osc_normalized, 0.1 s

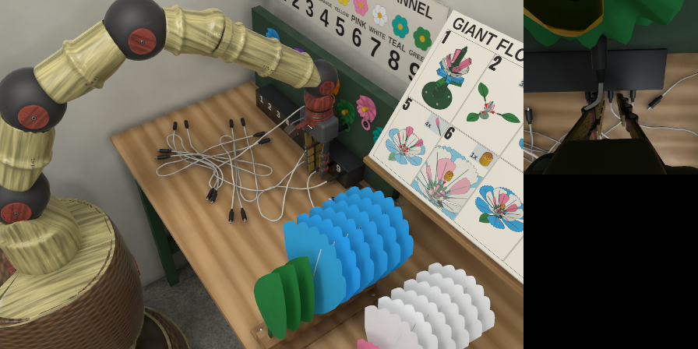R 717 -89 37, 5 0 -100, 9 -100 0, 24. Camera 179 -831 919, 32 63 -71, 88 -48 -4

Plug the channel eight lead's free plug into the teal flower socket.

[-0.056, -0.046, 0.053, 0.000, 0.002, 0.118, 0.63]
